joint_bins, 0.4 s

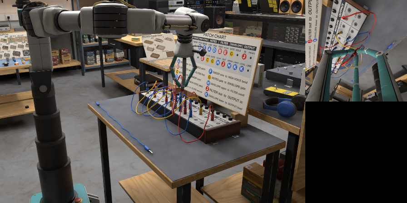R joints 98 66 -102 85 -76 76 11, 558 -334 234, 8 22 -97, -99 -10 -10, 10, tips 0 -13 198, 7 4 198, -11 7 199. Torso joints 453. Base. Camera -19 -1448 607, 34 88 -34, 93 -37 -2

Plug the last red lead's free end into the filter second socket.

92 113 147 97 176 87 88 0 128 130 127 127 127 128 130 126 127 128 128 128 128
